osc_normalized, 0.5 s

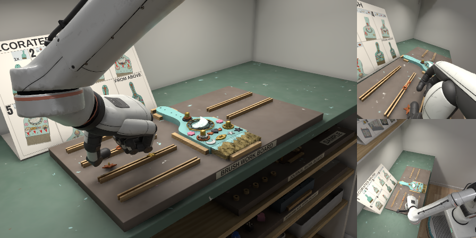R 599 -156 857, 31 -22 -92, -29 -95 13, 17, tips 24 39 155, 24 94 157, 9 61 105, -14 57 94, -30 55 84. Base. Camera 183 320 1205, 44 -80 -41, -89 -46 -4

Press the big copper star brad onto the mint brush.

[0.019, 0.122, -0.053, 0.020, -0.156, -0.553, 0.75, 0.000, 0.000, 0.000, 0.000, 0.000, 0.000, 0.000, 0.000, 0.000, 0.000, 0.000, 0.000, 0.000, 0.000, 0.000, 0.000, 0.000, 0.000]
